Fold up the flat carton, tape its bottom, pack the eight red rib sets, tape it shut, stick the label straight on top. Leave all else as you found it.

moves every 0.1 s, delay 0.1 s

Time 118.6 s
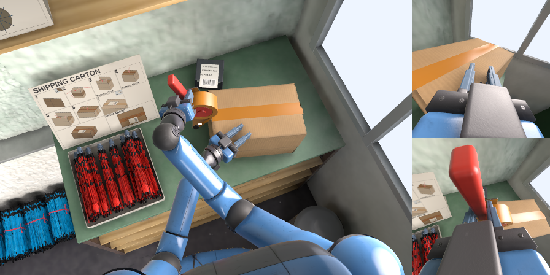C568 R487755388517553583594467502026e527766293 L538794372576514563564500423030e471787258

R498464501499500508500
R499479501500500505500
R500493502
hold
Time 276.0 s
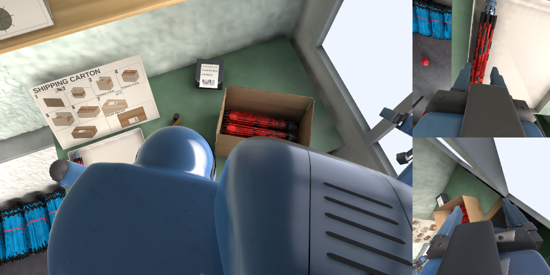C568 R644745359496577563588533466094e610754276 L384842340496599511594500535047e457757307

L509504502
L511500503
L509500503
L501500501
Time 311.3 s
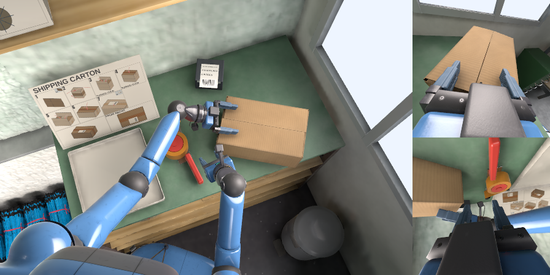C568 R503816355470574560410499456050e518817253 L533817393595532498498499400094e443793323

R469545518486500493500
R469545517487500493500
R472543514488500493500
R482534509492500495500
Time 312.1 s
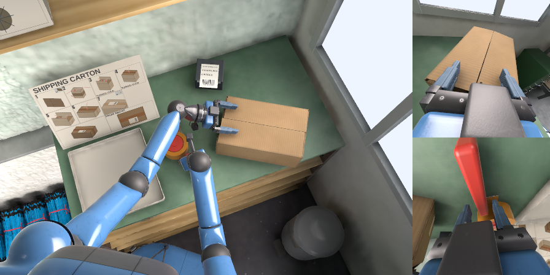C568 R486848365481591538410500456050e510812266 L533817393595532498498499400094e443793323

hold
hold
hold
R499503500500500500460
R499505500500500500460
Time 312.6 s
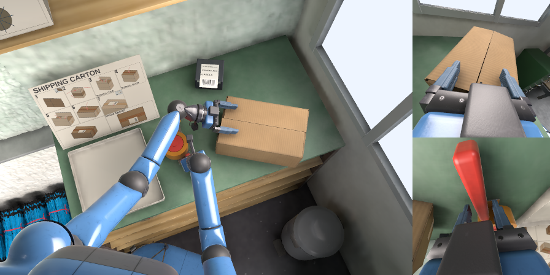C568 R486850365481591538410500456050e510813265 L533817393595532498498499400094e443793323

R499504501500500500460
R500501501500500500460
R500500501500500500467
hold
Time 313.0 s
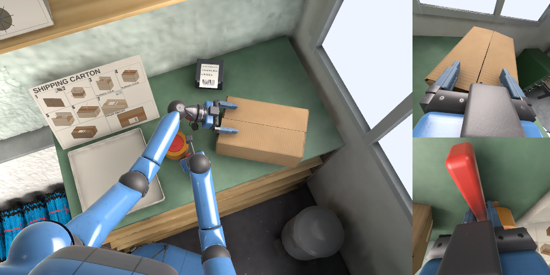C568 R486851364481591538410500456026e510813265 L533817393595532498498499400094e443793323

hold
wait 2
R500485501508500504500 L500509501
R502472498514500507500 L500513500
R508469485511500506500 L500513499
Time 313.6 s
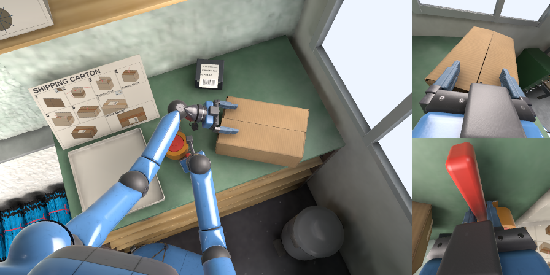C568 R486849365479589541411500455026e511814263 L533818394595532498498499400094e443793323

R516472471506500503500
R523476469503495498500
R528480473503490493500
R534483478504484488500
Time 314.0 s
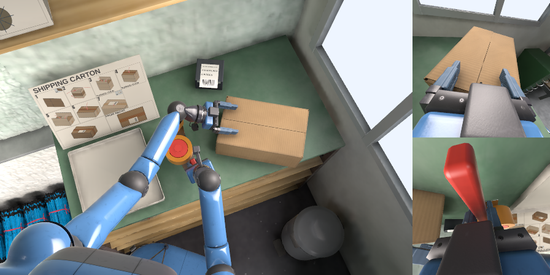C568 R492836354475583550412503452026e514818251 L533818393595531498498500400094e443792323

R538483482505478485500
R542478485507476484500
R545472488509476484500
R547467492510477485500
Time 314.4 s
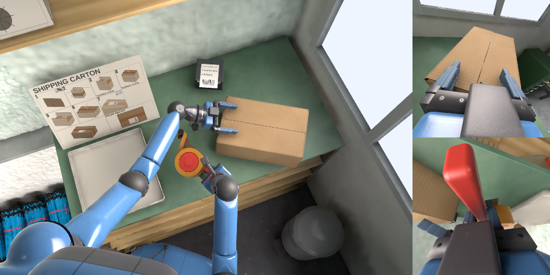C568 R508828344478584550434525429026e517819247 L533819394595531498498500400094e443793323

R548464496511477485500
R550463500512478485500
R551462504512480484500
R552462507512482483500
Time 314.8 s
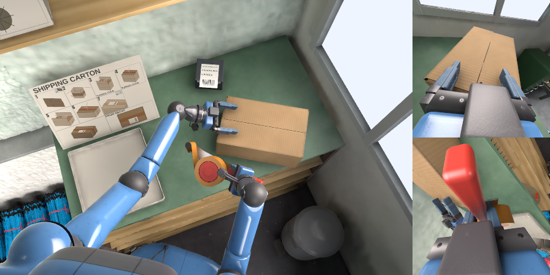C568 R526814341479581554467546418026e523817251 L533819394595531498498500400094e443793323

R552463510512483482500
R553465513511484482500
R553466515510485482500
R554466516509486481500
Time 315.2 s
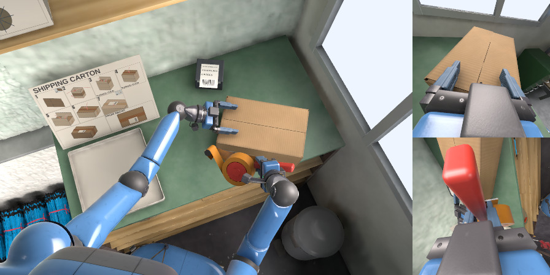C568 R551796344485575564510566425026e535812262 L533819394595531498498500400094e443793323

R554467517508488481500
R553468518507488481500
R553470519506488481500
R554471521506489480500
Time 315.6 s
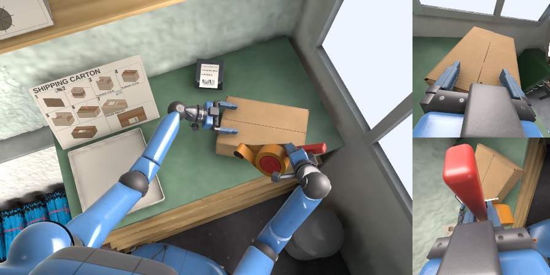C568 R572783350492571570541566437026e549803271 L533819394595531498498500400094e443793323

R554473524505489479500
R554477527504488478500
R554483530504488477500
R552495533503487475500
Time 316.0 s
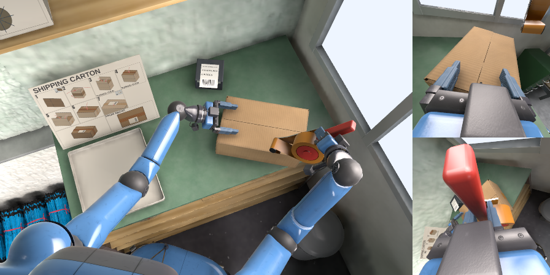C568 R599770360502566575575549455026e562791279 L533819394595531498498500400094e443793323

R547507534502487475500
R535519530501488479500
R523528523500491485500
R515533516501494491500
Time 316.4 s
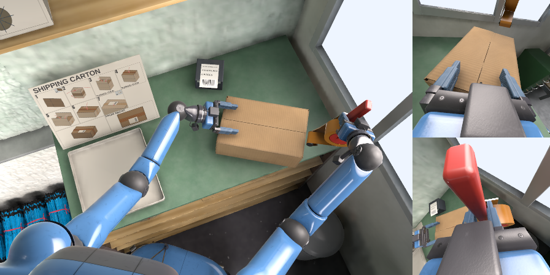C568 R619772374510561578595518473026e568783282 L533819394595531498498500400094e443793323

R511534510501496497500
R508535505501498503500
R505533502501500507500
R503521500
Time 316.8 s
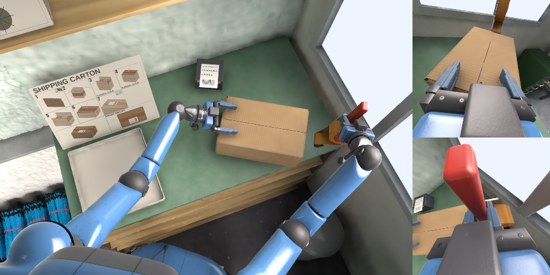C568 R625787378508559580597513481026e568784280 L533819394595531498498500400094e443793323

R501507501
hold
hold
hold
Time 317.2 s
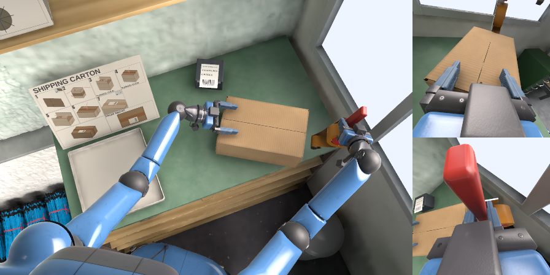C568 R626792378506559580596517480026e568785279 L533819394595531498498500400094e443793323

R500500501
R496501502501501502500
R488503503502503504500
R483505504502505505500
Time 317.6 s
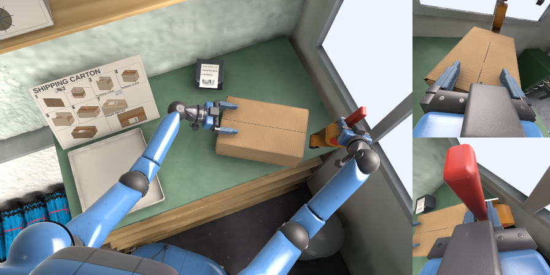C568 R624792378506558581596520479026e568786279 L533819394595531498498500400094e443793323

R482505505503506505500
R486498505502504503500
R488489504501502502500
R490482504500500501500
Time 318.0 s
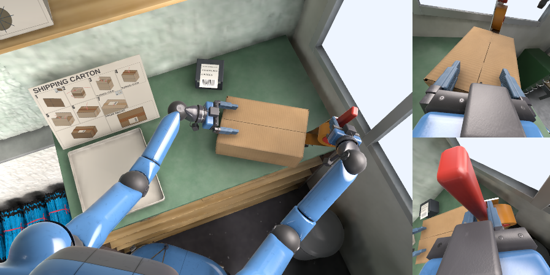C568 R618792379510556582594523473028e562791278 L533819394595531498498500400094e443793323

R490480504500500499500
R488479504500500497500
R487480504499500496500
R486482505499500495500
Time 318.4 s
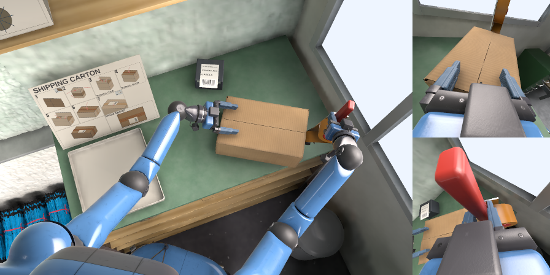C568 R614784380515557581595515472028e561791280 L533819394595531498498500400094e443793323

R483483506498499494500
R481486506498499493500
R478489507498499492500
R475494507498499492500
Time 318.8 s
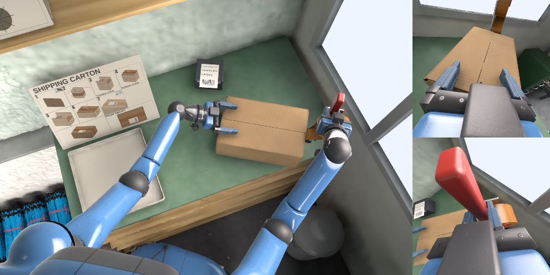C568 R608777382522557579596501472028e557790284 L533819394595531498498500400094e443793323

R471500508498499492500
R468503509499499494500
R467505509499498497500
R466507509499498499500
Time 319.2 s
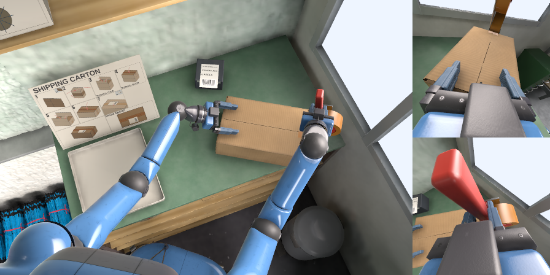C568 R596775384531554578595485472030e549794285 L533819393595531498498500400094e443792323

R466508509498498501500
R466509510498498503500
R468509510498499503500
R476510508
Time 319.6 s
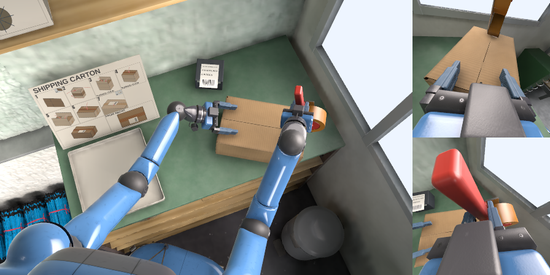C568 R581774387532554578595480475028e541796287 L532819393595531498498500400094e443792323

R489511505499500502500
hold
hold
hold
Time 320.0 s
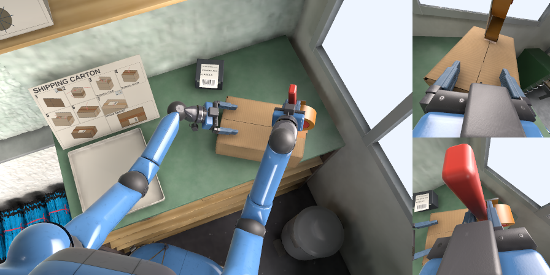C568 R576774388532553578595480474026e537797287 L533819393595531498498500400094e443793323

R494510505 L500503501499500502460
R487510507 L500497500499499502460
R484510507 L503495491500494500460
R484510506 L505496481501489497460
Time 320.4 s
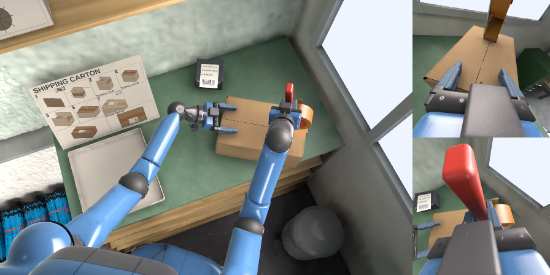C568 R574774389532554578595481474026e536797288 L533818393595532499499499400086e442794322

R484510504 L505499474501487496460
R484510504 L506499474501487495473
R484510505 L510500477501487495500
R483511505 L515501479502487495500
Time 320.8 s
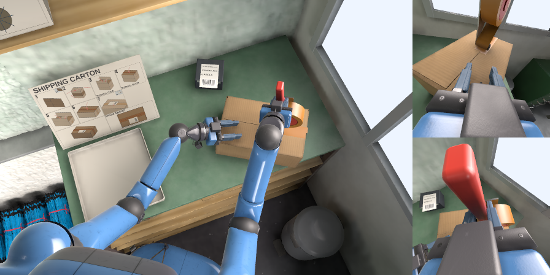C568 R566774391532554578595481474026e532797289 L535817381595526519520500402036e438807305

R482511505498500500500 L517501480502487495500
R481511506 L517502481501488495500
R477511506 L511509488501491497500
R472511507 L505516495
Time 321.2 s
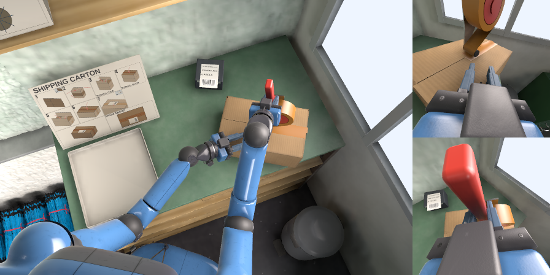C568 R558774393533553578594479474026e528797290 L542817372591519537537500407030e437813291

R468511508498500500500 L502514500500499499500
R467511509498500499500 L501515501
R467511510498500498500 L500516501
R467511511498500498500
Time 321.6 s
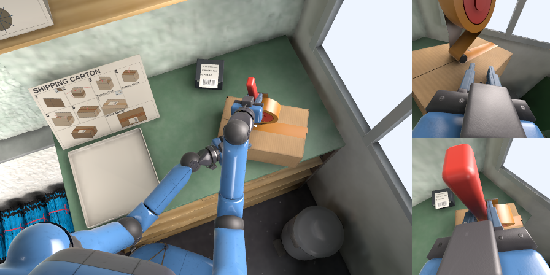C568 R543774395535553578594476474026e521797291 L542818371591515540540500408030e436814289

R467511511498500499500
R467511510497500499500
R466511510497501497500
R464512511497501496500
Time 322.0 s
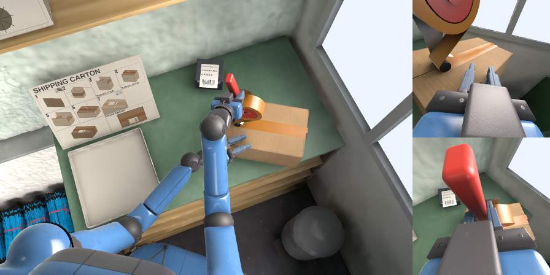C568 R529775399539552576592470474026e512795293 L542818371591514540540500408030e436814289

R462514512497501493500
R460515512497501490500
R460516511496501489500
R462515511496501490500
